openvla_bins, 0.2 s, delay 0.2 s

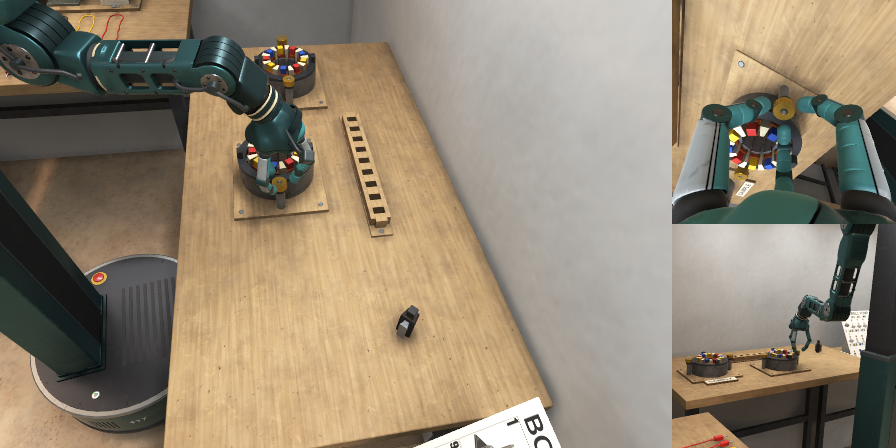R -107 -87 794, -5 62 79, -99 9 -13, 37, tips 0 -27 152, 23 14 152, -23 13 152. Base. Camera 665, 5 -62 -78

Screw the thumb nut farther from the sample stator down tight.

128 128 128 132 77 63 65 128 128 128 128 128 128 128 128 128 128 128 128
